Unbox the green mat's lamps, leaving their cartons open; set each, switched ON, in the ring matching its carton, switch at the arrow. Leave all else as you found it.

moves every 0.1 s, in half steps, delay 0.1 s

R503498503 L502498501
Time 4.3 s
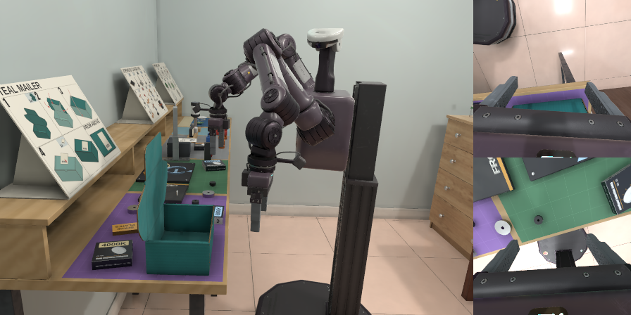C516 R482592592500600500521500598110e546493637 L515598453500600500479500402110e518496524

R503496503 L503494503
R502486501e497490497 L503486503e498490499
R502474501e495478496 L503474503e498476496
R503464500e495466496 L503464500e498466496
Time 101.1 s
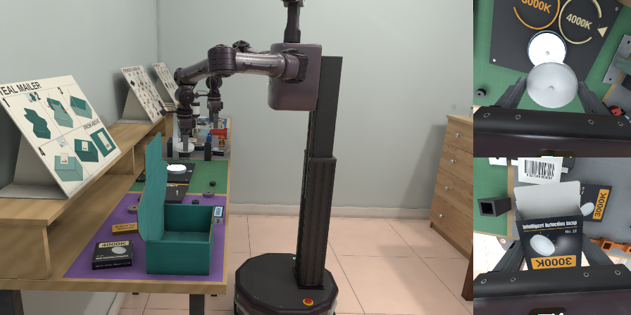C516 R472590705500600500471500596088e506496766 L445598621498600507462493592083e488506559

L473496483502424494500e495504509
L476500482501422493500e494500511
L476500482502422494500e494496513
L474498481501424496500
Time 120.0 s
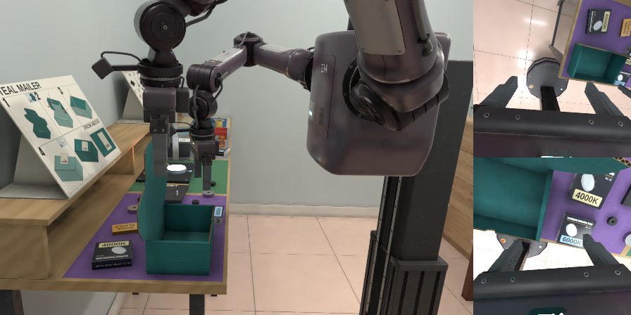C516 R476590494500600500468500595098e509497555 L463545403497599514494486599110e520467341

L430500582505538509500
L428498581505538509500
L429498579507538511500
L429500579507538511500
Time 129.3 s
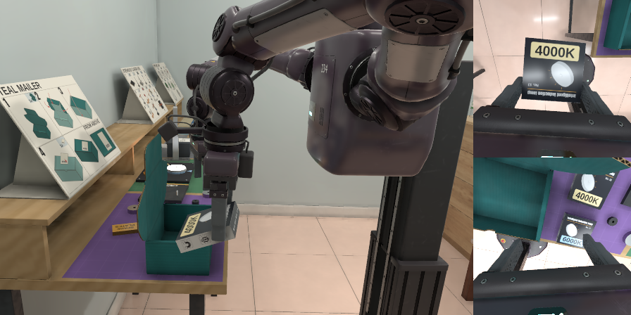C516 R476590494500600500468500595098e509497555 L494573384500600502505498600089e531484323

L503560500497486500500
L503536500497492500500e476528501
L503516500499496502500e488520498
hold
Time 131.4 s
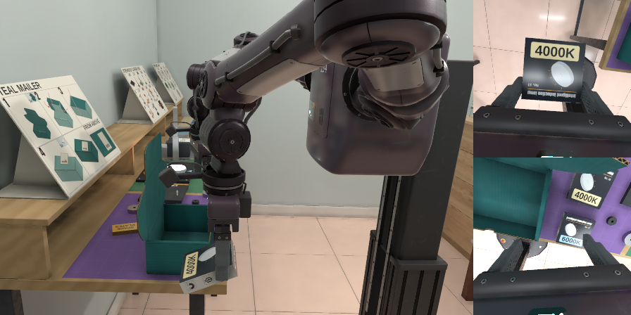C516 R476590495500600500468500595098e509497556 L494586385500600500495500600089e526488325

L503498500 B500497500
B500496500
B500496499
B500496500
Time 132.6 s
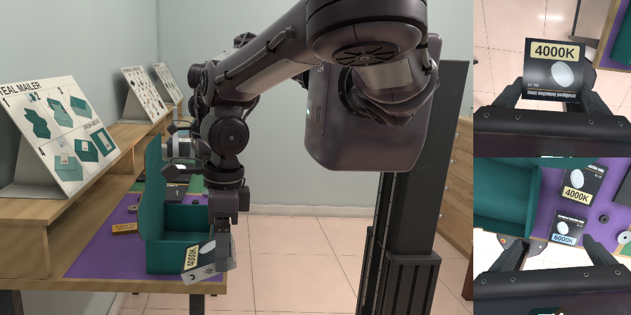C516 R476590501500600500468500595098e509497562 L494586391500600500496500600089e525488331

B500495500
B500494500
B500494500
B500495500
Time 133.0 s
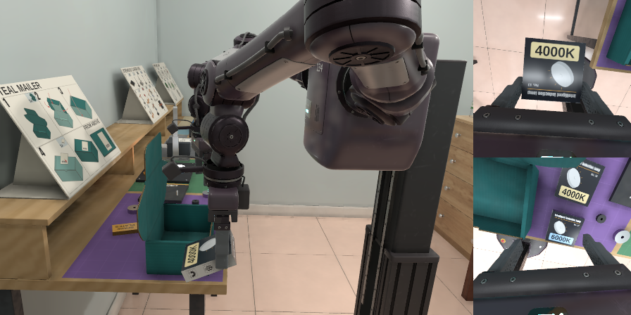C516 R476590503500600500468500595098e509497565 L494586394500600500496500600089e525488333

B500496500
B501495500
B501495500
B500496499
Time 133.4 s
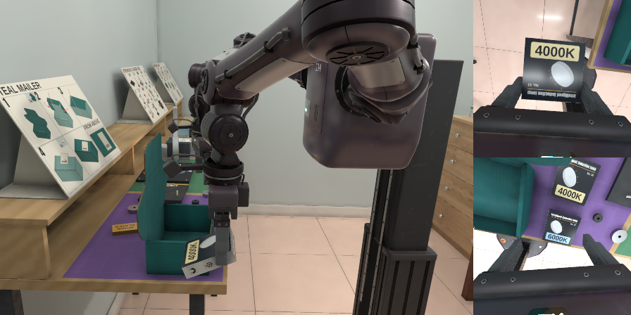C516 R476590505500600500468500595098e508497567 L494586396500600500496500600089e525488335

B500496499
B500496500
B500497500
B500498500
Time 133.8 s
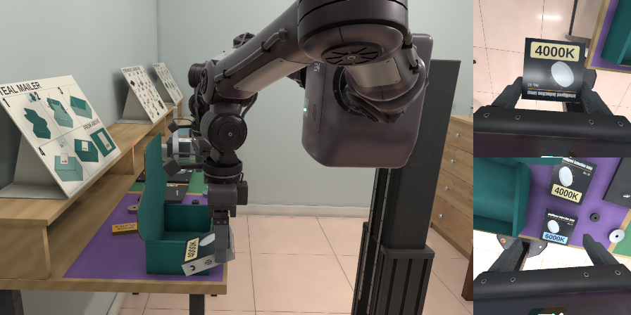C516 R476590507500600500469500595098e508497568 L494586398500600500496500600089e525488337

B500498500
B500497500
hold
B500499500
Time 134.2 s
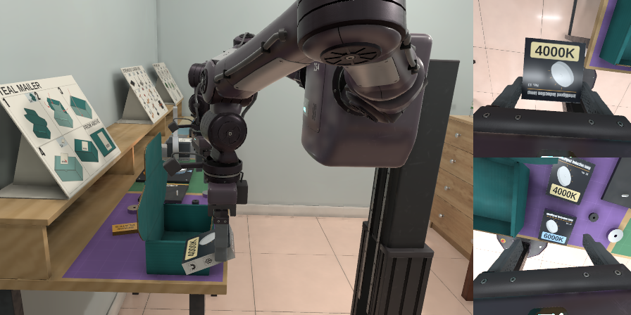C516 R476590508500600500469500595098e508497569 L493586399500600500496500600089e525488338

hold
B500499500
hold
hold
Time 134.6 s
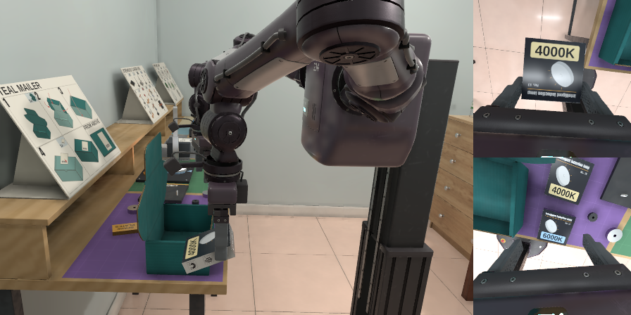C516 R476590508500600500469500595098e508497570 L493586399500600500496500600089e524488338

hold
B500499500
B500498500
B500498500
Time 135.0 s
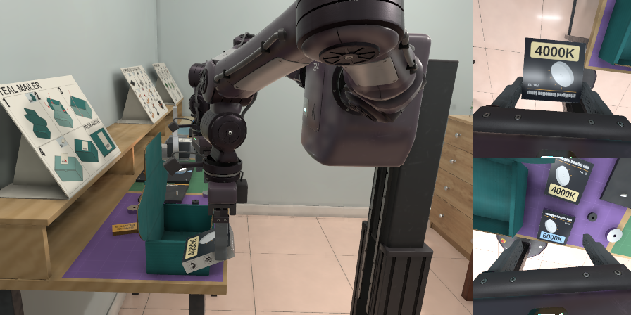C516 R476590509500600500469500595098e508497570 L493586399500600500496500600089e524488339

B500497500
B500497500
B500497500
B500497500
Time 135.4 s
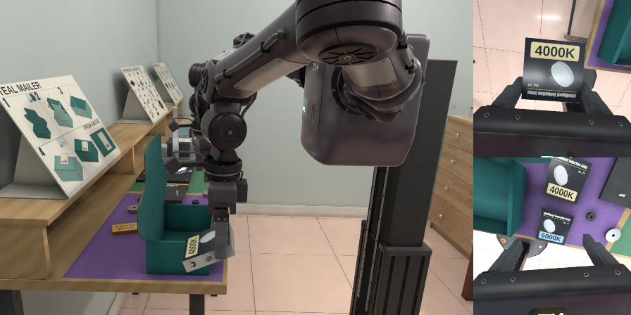C516 R476590510500600500469500595098e508497571 L493586401500600500496500600089e524488340

B500496500
B500496500
B500495499
B500495499
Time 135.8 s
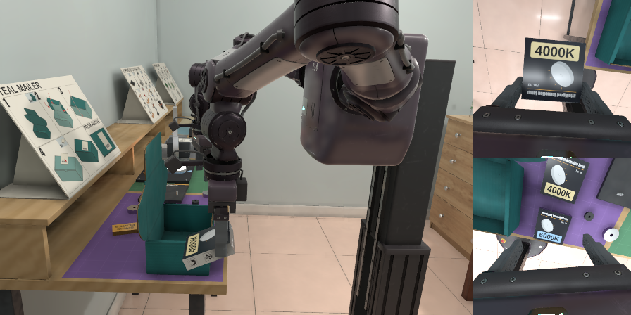C516 R476590512500600500469500595098e508497573 L493586402500600500496500600089e524488342

B500495500
B500495500
B500495500
B500495500
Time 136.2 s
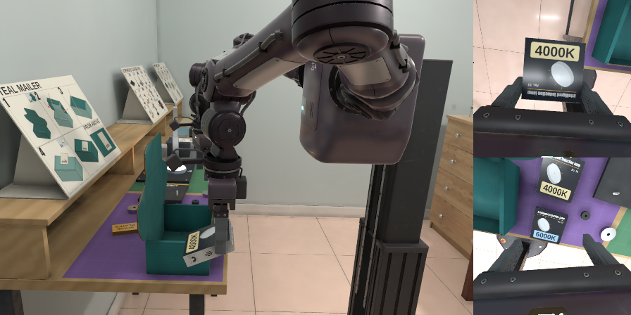C516 R476590514500600500469500595098e508497575 L493586405500600500496500600089e524488344

B500495500
B500495500
B500495500
B500495500
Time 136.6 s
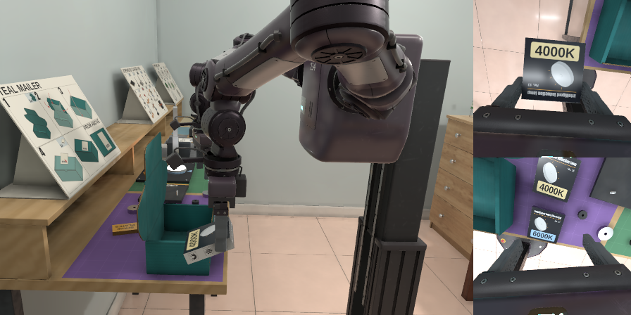C516 R476590516500600500469500595098e508497578 L493586407500600500496500600089e524488346

B500495499
B500495499
B500495500
B500495500
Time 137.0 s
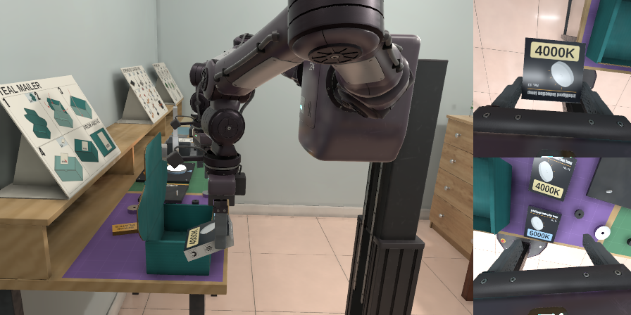C516 R476590519500600500469500595098e508497580 L493586409500600500496500600089e524488349

B500495500
B500496500
B500496500
B500496500
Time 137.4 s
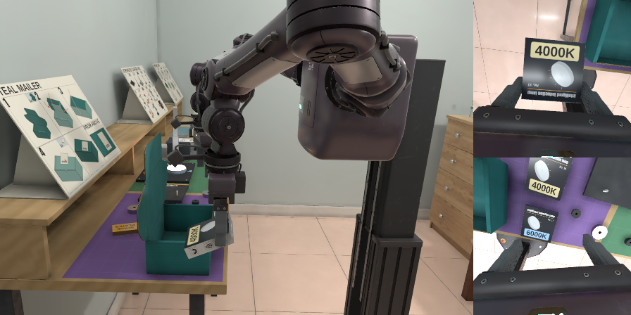C516 R476590521500600500469500595098e508497582 L493586411500600500496500600089e524488351

B500496500
B500497500
B500498500
B500498500
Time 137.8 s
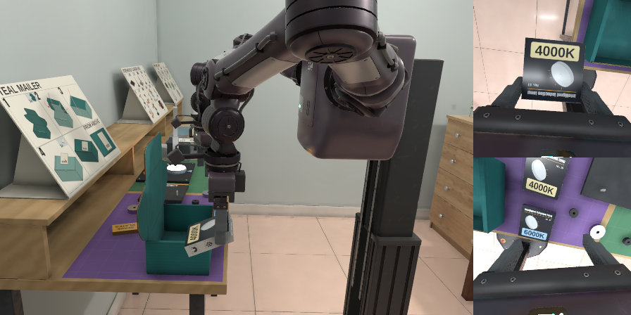C516 R475590522500600500469500595098e508497583 L493586413500600500496500600089e524488352

hold
B500498500
hold
hold
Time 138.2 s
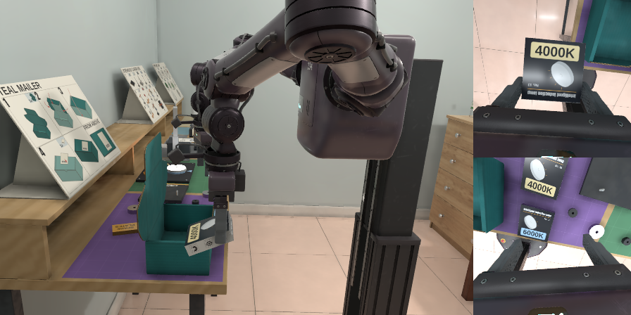C516 R475590523500600500469500595098e508497584 L493586414500600500496500600089e524488353

hold
hold
B500499500
hold
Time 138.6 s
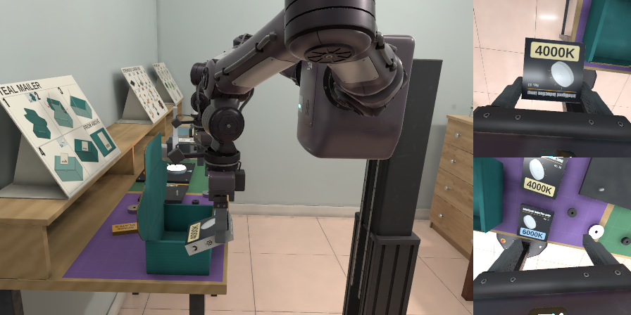C516 R475590523500600500469500595098e508497584 L493586414500600500496500600089e524488353

B500498500
hold
B500497500
B501497499
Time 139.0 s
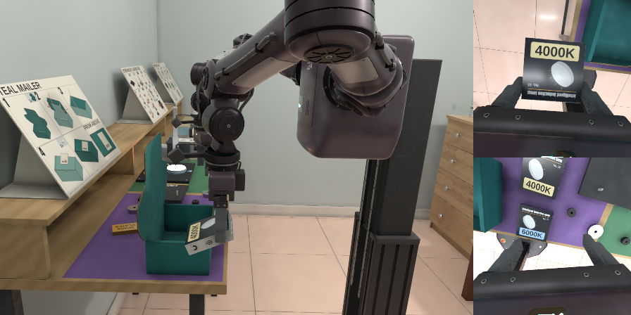C516 R475590524500600500469500595098e508497585 L493586415500600500496500600089e523488354

B501497499
B500497500
B500496500
B500495500
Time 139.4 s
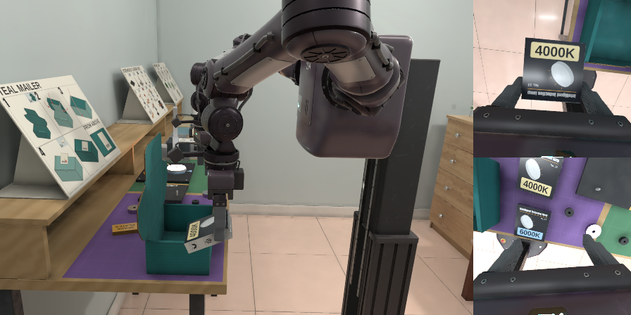C516 R475590526500600500469500595098e508497587 L492586416500600500496500600089e523488355

B500495500
B500496500
B500496500
B500495500
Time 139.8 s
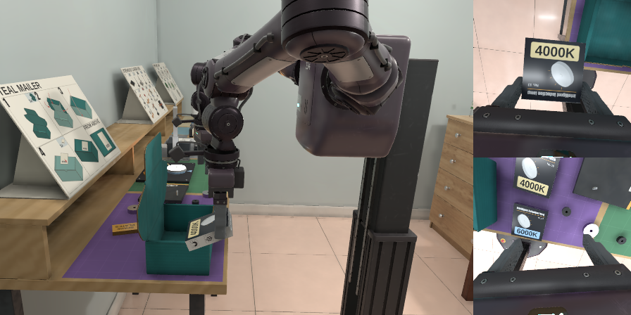C516 R475590528500600500469500595098e508497589 L492585418500600500496500600089e523488357

B500494500
B500495500
B500495499
B500495499
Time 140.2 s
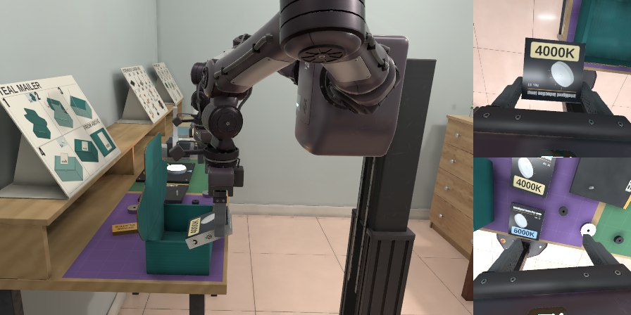C516 R475590530500600500469500595098e508497591 L492586421500600500496500600089e523488360

B500495500
B500495500
B500494500
B500495500
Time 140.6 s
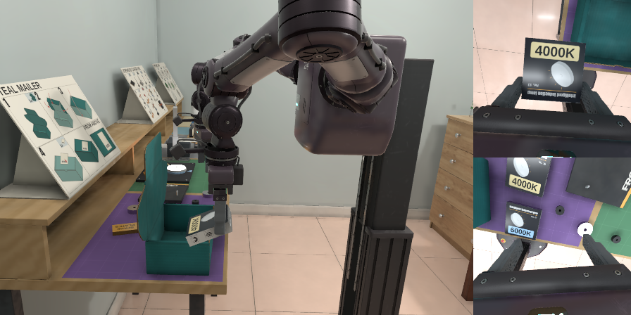C516 R475590532500600500469500595098e508497594 L492586423500600500496500600089e523488362

B500495500
B500495500
B500496500
B500496500
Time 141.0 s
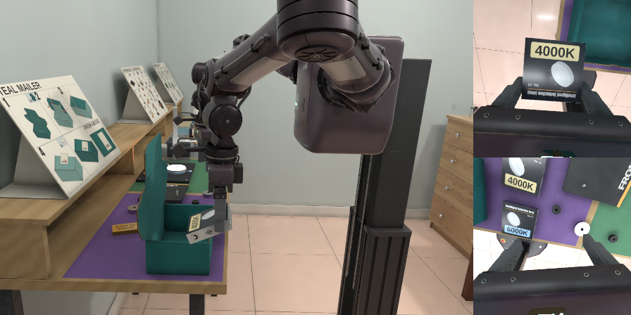C516 R475590535500600500469500595098e508497596 L492586425500600500496500600089e523488364

B500496499
B500497500
B500497500
B500497500
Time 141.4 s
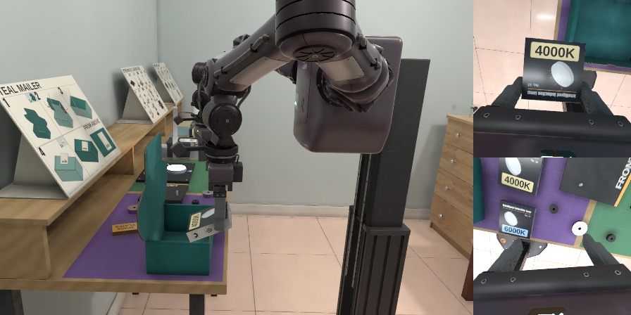C516 R475590536500600500469500595098e508497597 L492586427500600500496500600089e522488366

hold
B500498500
hold
hold
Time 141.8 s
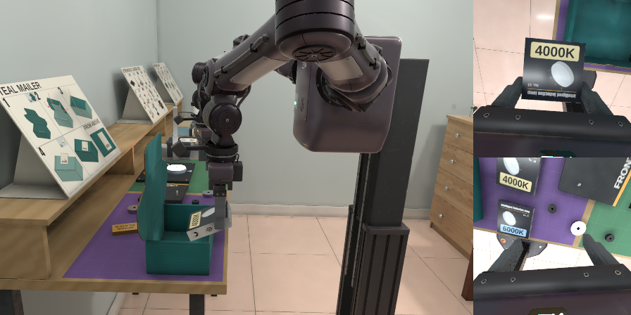C516 R475590537500600500469500595098e508497598 L492586428500600500497500600089e522488367

hold
hold
B500499500
hold
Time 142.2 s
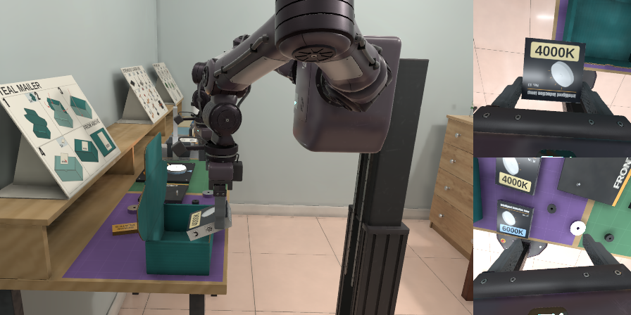C516 R475590537500600500469500595098e508497598 L492586428500600500497500600089e522488367

B500499500
B500498500
B500497500
hold
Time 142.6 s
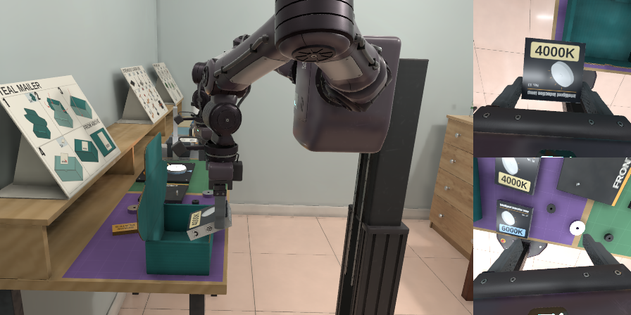C516 R475590538500600500469500595098e508497599 L492586428500600500497500600089e522488368

B500498500
B500496499
B500496500
B500496500
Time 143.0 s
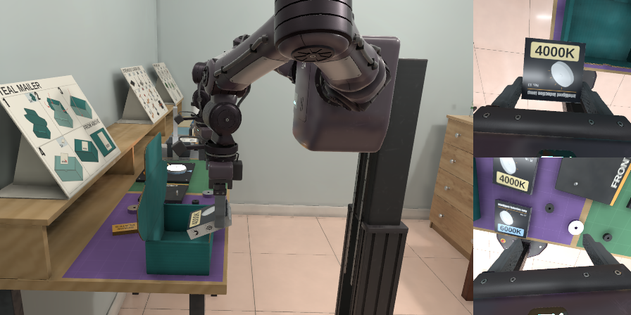C516 R475590539500600500469500595098e508497601 L492586430500600500497500600089e522488369

B500496500
B500496500
B500495500
B500495499
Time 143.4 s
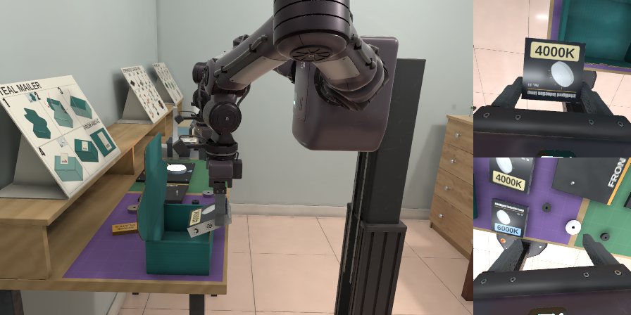C516 R475590541500600500469500595098e508497603 L492586432500600500497500600089e522488371

B500495499
B500495500
B500495500
B501495500
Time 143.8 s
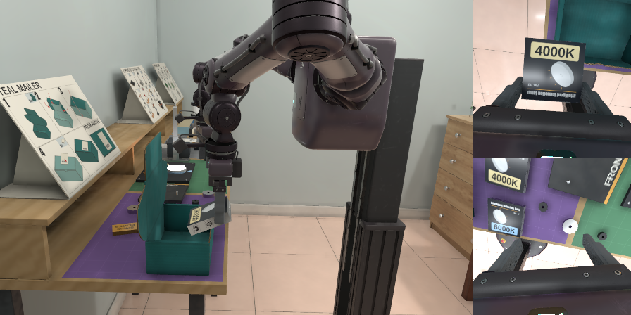C516 R475590544500600500469500595098e508497605 L491586434500600500497500600089e522488373

B501495500
B500494500
B500494500
B500495500
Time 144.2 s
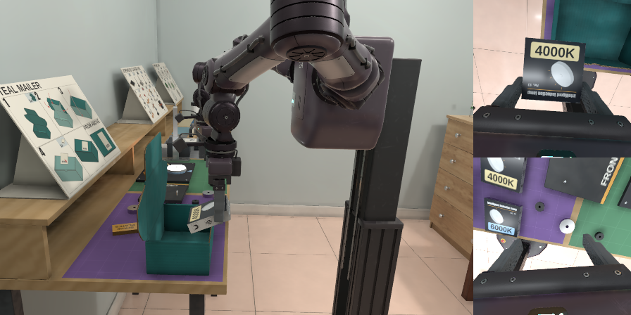C516 R474590546500600500470500595098e508497607 L491586437500600500497500600089e522488376

B500496499
B500495499
B500495500
B500496500
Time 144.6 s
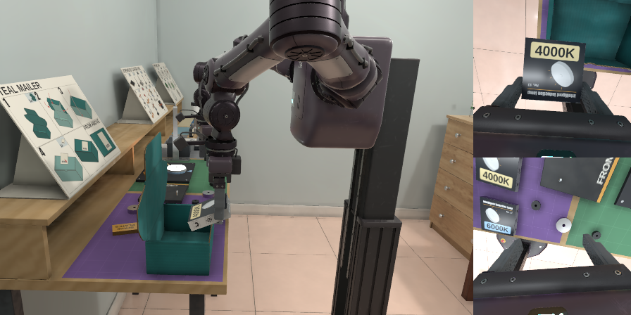C516 R475590548500600500470500595098e508497610 L491586439500600500497500600089e521488378

B500496500
B500496500
B500497500
B500497500
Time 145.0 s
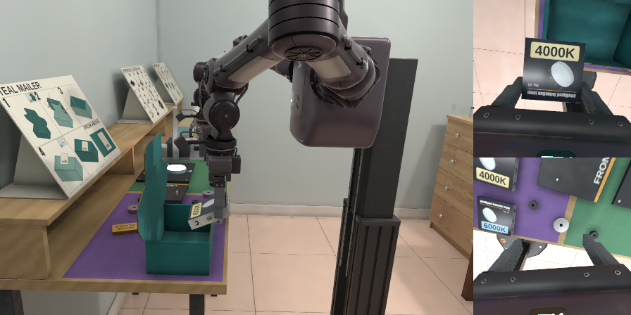C516 R475590550500600500470500595098e508497611 L491586441500600500497500600089e521488380

B500497500
B500498500
B500498500
hold
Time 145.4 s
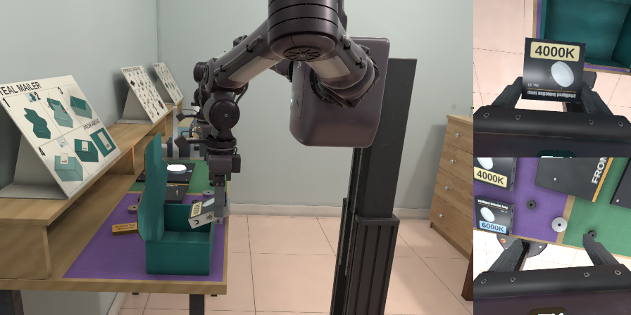C516 R475590551500600500470500595098e508497612 L491586442500600500497500600089e521488381

hold
hold
B500499500
hold
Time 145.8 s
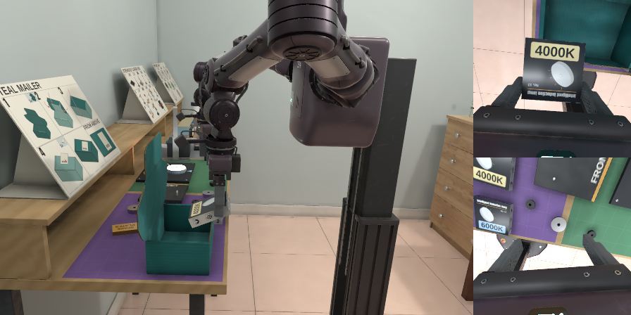C516 R475590552500600500470500595098e508497612 L491586442500600500497500600089e521488381

hold
B500499500
hold
B500498500
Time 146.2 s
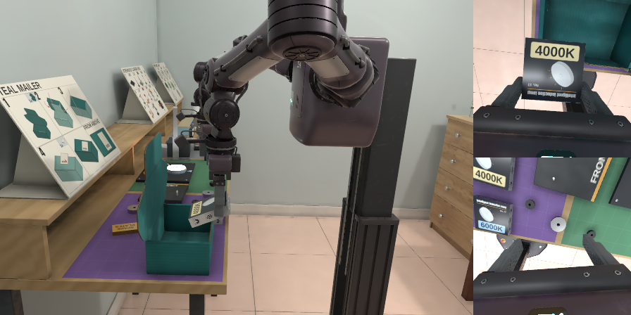C516 R475590552500600500470500595098e508497613 L491586442500600500497500600089e521488381

B500497499
B500497500
B500497500
B500496500
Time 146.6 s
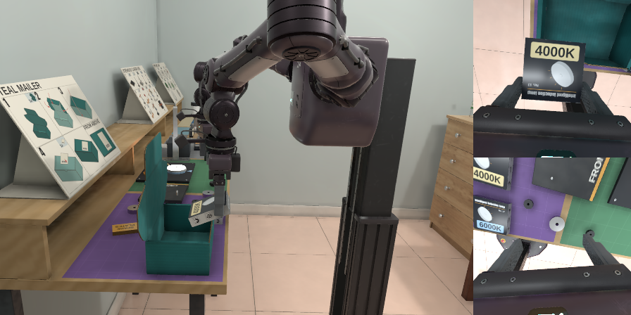C516 R475590553500600500470500595098e508497614 L491586444500600500497500600089e521488383

B500496500
B500496500
B500496499
B500495500
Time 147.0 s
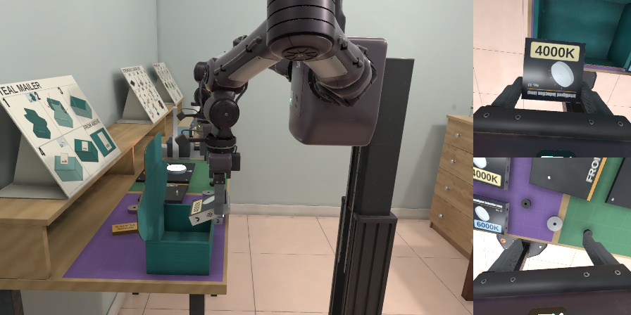C516 R475590555500600500470500595098e508497616 L491586445500600500497500600089e521488385

B500495500
B500495500
B500495499
B500495500
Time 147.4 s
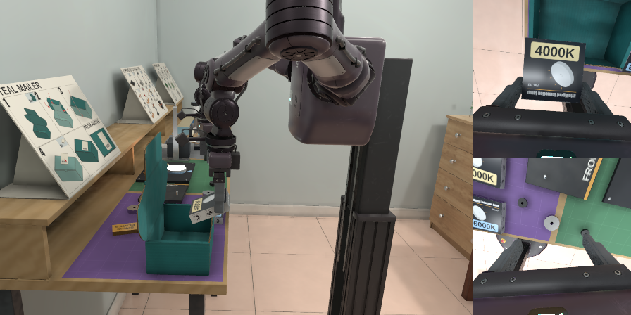C516 R474590557500600500470500595098e508497618 L491586448500600500497500600089e521488387

B500495500
B500495500
B500495500
B500495500
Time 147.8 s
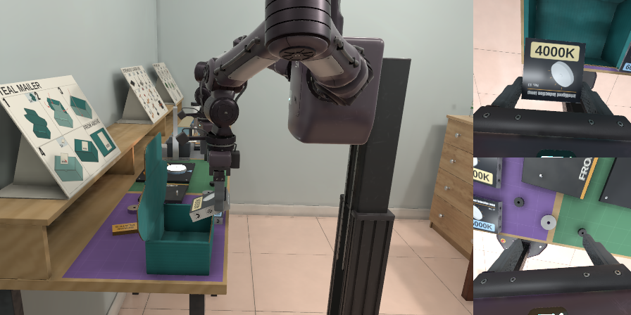C516 R474590560500600500470500595098e508497621 L491586450500600500497500600089e521488389

B500494500
B500494499
B500495499
B500496500
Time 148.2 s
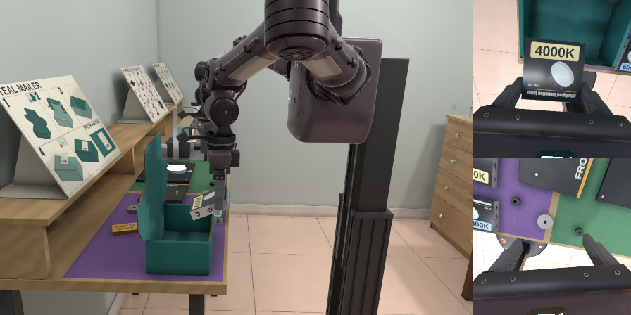C516 R474590562500600500470500595098e508497623 L490586453500600500497500600089e520488392

B500496500
B500496500
B500496500
B500496500
